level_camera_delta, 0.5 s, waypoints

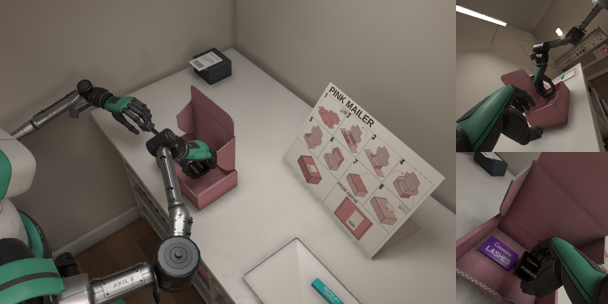R -117 943 779, 1 100 -1, 76 0 65, 52, tips 15 15 124, 21 82 125, 4 82 125, -13 81 122, -27 79 109. L -308 913 920, 61 72 -33, -64 69 34, 41, tips 15 -19 125, 21 -75 126, 4 -75 125, -12 -76 122, -28 -78 109. Base. Camera 1820, -2 75 66, 100 2 0

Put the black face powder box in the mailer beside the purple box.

R517557502500503500485t500504500i500498500m500499500r500499500l500500500 L501500499500500500499t500500500i500500500m500500500r500500500l500500500 B500500500
